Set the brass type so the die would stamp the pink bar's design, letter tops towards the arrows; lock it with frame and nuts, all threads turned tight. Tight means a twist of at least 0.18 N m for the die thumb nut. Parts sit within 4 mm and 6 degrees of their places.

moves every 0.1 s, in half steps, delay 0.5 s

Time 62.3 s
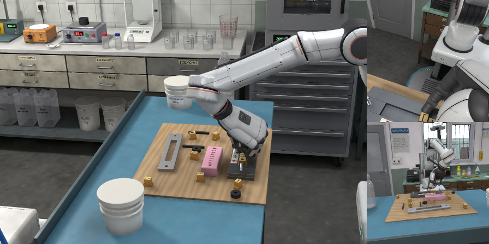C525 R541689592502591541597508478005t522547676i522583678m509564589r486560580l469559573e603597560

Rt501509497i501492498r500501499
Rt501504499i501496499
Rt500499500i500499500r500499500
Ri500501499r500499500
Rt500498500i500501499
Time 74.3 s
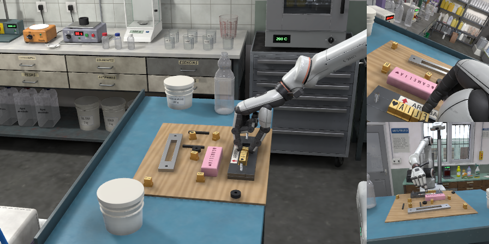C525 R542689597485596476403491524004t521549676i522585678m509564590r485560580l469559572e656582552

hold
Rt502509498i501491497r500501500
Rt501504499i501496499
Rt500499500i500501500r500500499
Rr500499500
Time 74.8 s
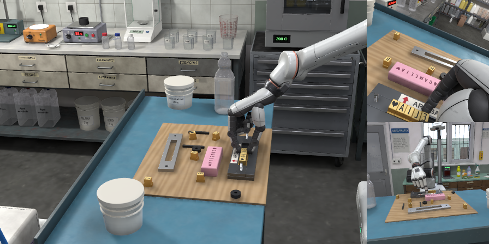C525 R541689597496597474403502524004t521549676i522584678m509564590r485560580l469559572e652582556

Rt500499500i500502500
Rt500498500i499502500
Rt500497500i499504500
Rt500497500i499503500
hold
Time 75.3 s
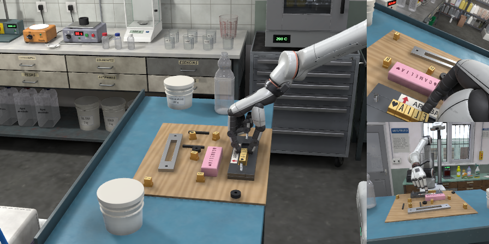C525 R541689598496597475403502524007t521547677i522586678m509564590r486560580l469559572e652582555

hold
hold
R502492501t500494500i500506500m500497505r500500505l501497503
R500482500t500492500i500508500m500498510r500499505l501496505
R491472501502502501500m500498510r501498510l500499506
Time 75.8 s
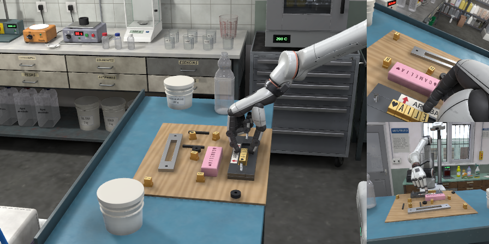C525 R541689598495597475403502524012t521543677i522590678m509564589r486560580l469559572e652582555

R480466501504504500500m500500504l500499504
R466470499508508501500m499500503r500499506
R452478500514512503500m499500503r499500503l501500502
R444490501516514504500r499500503l501500502
R438496503513514505500m500500503l501500502
R436500504509512504500m500501503l500500502
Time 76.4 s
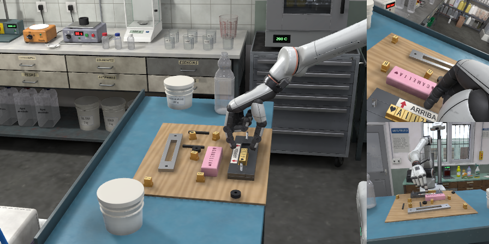C525 R538684598495597476403501526022t521536677i522598678m510561599r487557589l469557579e654582555

R436498504506512500500l500500503
R436504504503512497500m500501502
R433508505502512494500
R438512505503514493500
R448510505505514493500
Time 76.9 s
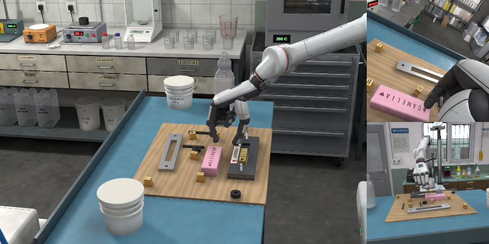C525 R523681599491599488407496537023t521535677i522598678m509561603r486557594l470556582e648582557

R464508503503510497500
R478506502503506499500
R490504503
hold
hold
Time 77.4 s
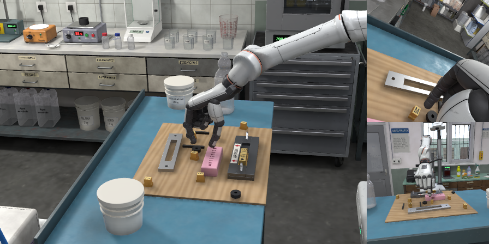C525 R507683601496599491411501546023t521535677i522598678m509561605r486557594l469556584e635584562

hold
hold
R503498499
hold
R504498500
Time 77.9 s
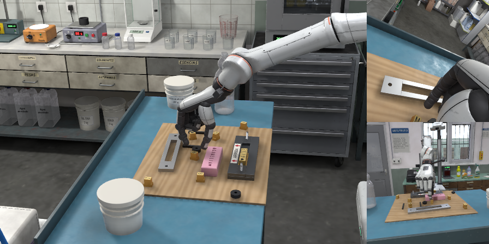C525 R502685601497600492413501550023t521535677i522598678m509561605r486557594l469556584e629585563

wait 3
R493498501t501501500i500498500
R484502502t501505499i500495499m500500499r500500499l501500500
R488508502t500502500i499497500m500500501r500500501l501500501
R497512501502500501500t500503499i500497499m500501500r500500499l501500500
R502520501t500505499i500494499m500501498r500500497l500500498
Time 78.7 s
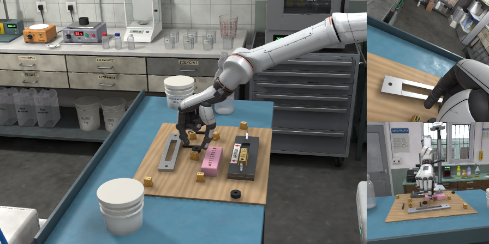C525 R503685601497600493413501550023t521535677i522598678m509561605r486557594l469556584e629585563

R503526499t500499500i500498500m500501500r500500499l500499500
R503522499t500502500i500496500m500500499r500500499l500500499
R503514499t500498501i500501501m500500502r500500502l500500502
R502508501t500502501i500496500
Rt500503500i500496500
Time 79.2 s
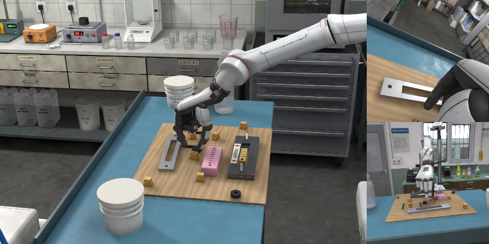C525 R500687601497600493413501550018t521539676i522594678m509562605r486557594l470556584e626586564

Rt500505500i500495500
Rt499500500i500495500
R503498499t500499500i500495500
R504498500i501495500
R505498498i500495500
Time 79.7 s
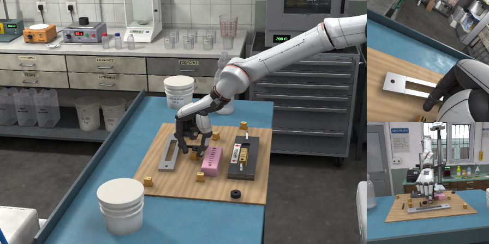C525 R500692601497600493413500550016t521540676i522592678m509562605r486557593l469556584e625587564

Ri500497500
Rt500504500i500497499m500500499r500500499l501500499
R504498500t501508498i501494497m500500496r500500496l501500497
R505498498t501511497i502491496m500499495l501501496
R505498498m500500495r500500496l501501496
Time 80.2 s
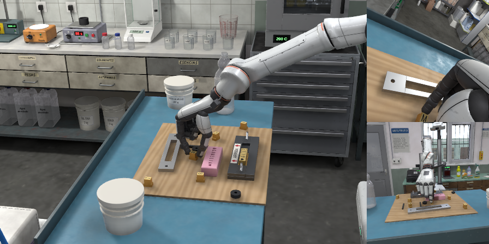C525 R501692601497600493413500550010t521542676i523583678m509562605r486557594l469556585e625587564

Ri501491497m500500495r500500496l501501496
R504494500m500500496r500500496
R504482500m500500496r500501496l500501497
R506466500m500500496r500501496l500501497
R515448500500496504500
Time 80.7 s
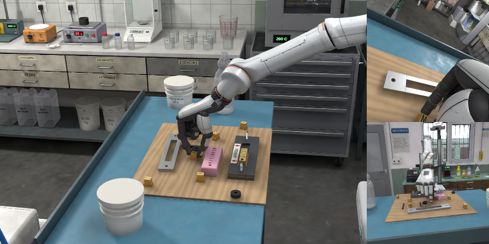C525 R501692601497600493413500550006t522544676i523580677m509562601r486557590l470556581e626586564

R526438500503490510500m500500496r500501496l500501497
R540448501507488514500
R551466501509486516500m500501496r499501497l500501497
R560486500507488514500
R562496501504490510500r499502498
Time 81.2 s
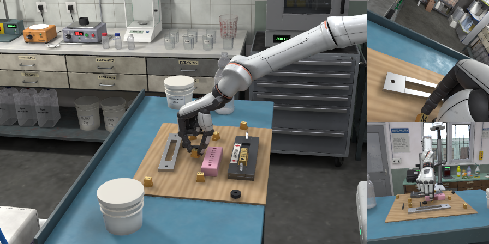C525 R502688601496600493413500549006t522544676i523580677m509562595r486558584l470558576e630585563

R561500503504490506500
R559498502503490503500
R559500502501490503500
R561502503499490502500
R559506502498488499500
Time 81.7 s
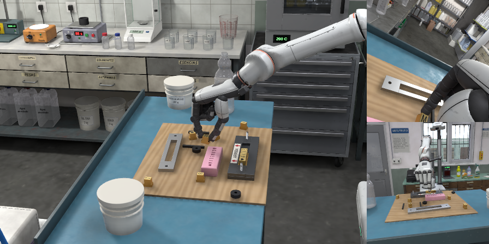C525 R512678601485599499409486540006t522544676i523580677m510563590r486559580l469559573e645582558

R559508502498486499500
R555512503497486501500
R546512503499488502500
R532510502499492502500
R519506501499494502500
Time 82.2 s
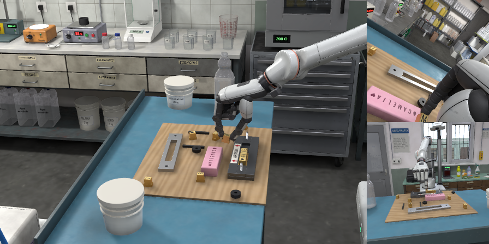C525 R529678602479598500407481531006t522544676i523580677m510564590r486560579l469559572e659582552

R508504501
hold
hold
hold
hold
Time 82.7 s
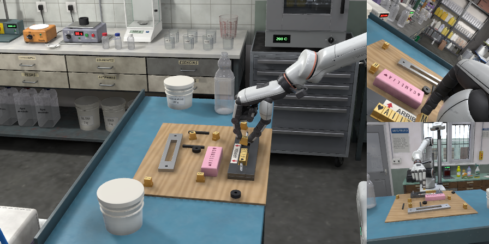C525 R542681602477597497405478521006t522544676i523580677m510564590r486560579l469559572e665583546

hold
hold
R499500502
hold
hold
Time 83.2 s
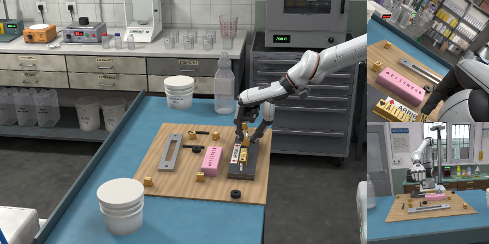C525 R543681602477597496404478520006t522544676i523580677m510564590r486560579l469559572e665583546

hold
R500500500500502500500
R499504497500506500500
R499508497499506502500
R500510500
R500512500
R500510500
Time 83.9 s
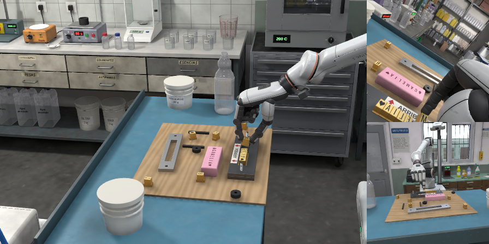C525 R542682602477597496404478520006t522544676i523580677m510564590r486560579l469559572e665583546

R501510498
R501510498
R501508498
R503506499
R504504500499500497500
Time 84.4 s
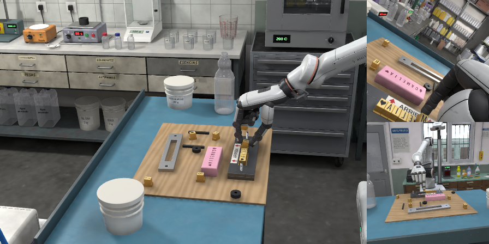C525 R542685602476597497405478523006t522544676i523580677m510564590r486560579l469559572e664583547

R504504500498500495500
R498502499497500490500
R494504500498500484500
R493506501497500481500
R491504501497500481500
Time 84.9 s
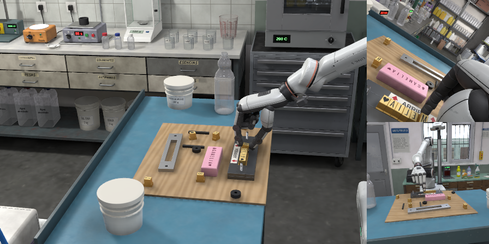C525 R542687601477597497405479523006t522544676i523580677m510564590r486560579l469559572e664583547

R491502501497500481500
R493502501498500484500
R497500503499500491500
R500498500
hold
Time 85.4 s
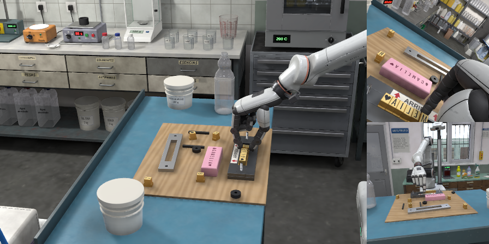C525 R541688601489599494403491524006t522544676i523580677m510564590r486560579l469559572e660582550

hold
R500500500t500506499i501494499
Rt500501500i500499500
Rt500499500i500501500
Rt500499500
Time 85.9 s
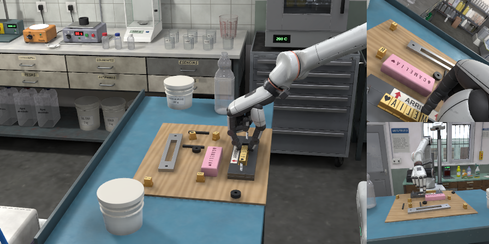C525 R541689601498600493403500524006t522544676i523580677m510564590r486560579l469559572e655582553

Rt500498500i500502500
hold
hold
Ri499505500m500500503r500499502l501498503
Rt500501500i499506500m500500506r500499505l500498505
Rt500502500m500499506r500499505l501497508
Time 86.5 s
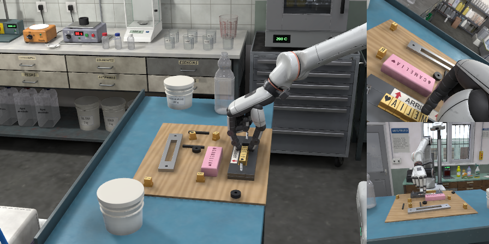C525 R540689601498600493403500524010t521542676i523582678m510563589r486560579l469559572e655582554

R502496501t500499500i499506500m499499510r500498509l501498507
R502486501t500493500i499509500m499500506r500499507l500500504
R501472507502502501500m499502505r500499506l501500502
R504460521504506501500i500505500m500500503l501500503
R509458542509512504500m500500503r500500503l501500502
R512466567515516510500l500500502
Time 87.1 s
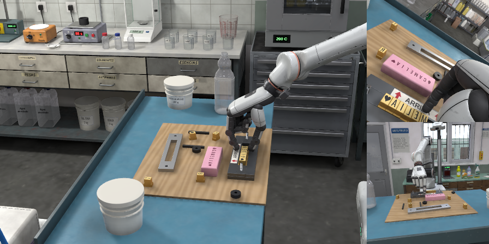C525 R541689601498600493403500524012t521542676i522589678m510563596r486559585l469556579e655582554

R516480584516516513500m500499502
R517494597514518508500
R514504605510520497500
R511514608503518488500
R511520608500516485500
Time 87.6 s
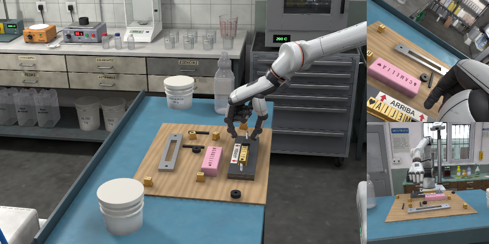C525 R542680611494600500405494531024t521535676i522598678m509563604r486557593l470556584e659582551

R509524596497514486500
R509522579501512487500
R507518552503508493500
R505512530503506497500
R504506512
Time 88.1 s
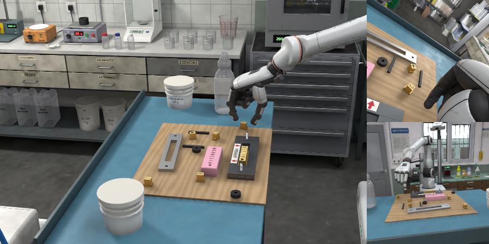C525 R545681636496600506411494544023t521535676i522598678m509562605r486557594l469556584e653582555

R501502503
R501498498503500499500
R501498498
hold
R498502499t500503500i499497500
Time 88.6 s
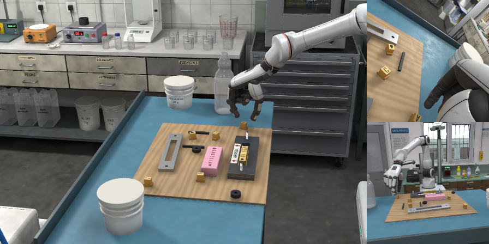C525 R547686652504600505414501552023t521535676i522598678m509562605r486557594l469556584e643583566

R494508498500502500500t500504500i499496500
R493516497i500496500
R496520499t500503500i500495500
R500522500t500503500i500495500
R501518498i500495500
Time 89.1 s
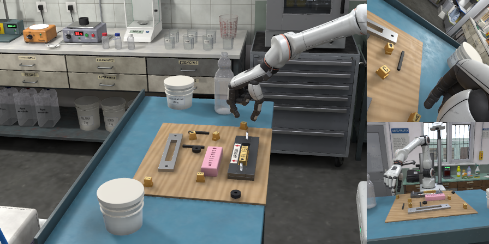C525 R547686652504600506414501552023t521535676i522598678m509562605r486557594l469556584e643583566

R501512498t500503501i500495500
R501504498499500502500i501495500
Rt500504500i501495500
R502498501t500506500i501495500
Rt500506500i500495500
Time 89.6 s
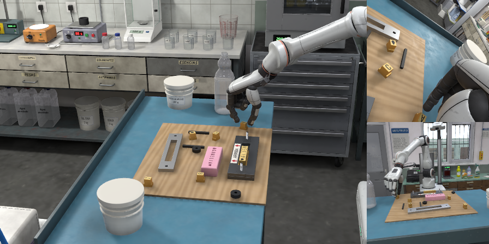C525 R546691652505600506415501552015t521541676i522591678m509562605r486557594l469556584e641583567

Rt500501500i500497500
Rt500503499i500496499m500500499r500500499
Rt500507497i501492497m500500496r500500496l501500497
Rt501511496i502490496m500499495l501501496
Rt501511497m500500495r500500496
